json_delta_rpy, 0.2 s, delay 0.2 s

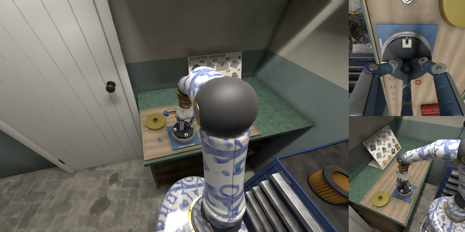R 451 29 99, 0 0 -100, 91 -41 0, 22, tips 0 -18 146, 16 9 146, -17 10 146. Base. Head -8 47. Camera 19 140 645, 68 -10 -73, -14 -99 0

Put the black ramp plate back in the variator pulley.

{"arm": {"position": {"x": 0.6, "y": 0.0, "z": -3.6}, "grip": 0.05}}
